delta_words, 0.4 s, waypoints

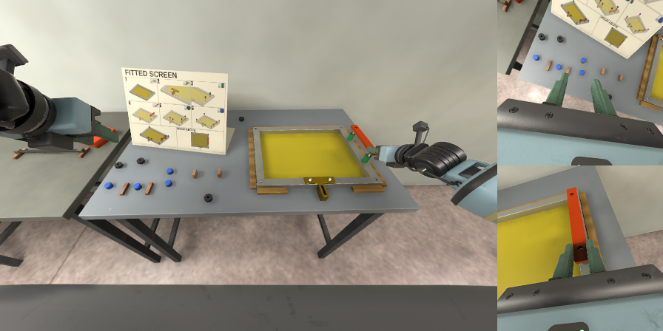R 472 420 460, -1 57 82, 100 -1 2, 22. L -317 224 280, -10 81 58, 99 1 16, 40. Base. Head 0 48. Camera 516, 0 74 67, 100 0 0

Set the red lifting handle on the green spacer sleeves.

R down 11 close 22 L right 0 B500500500 E500500
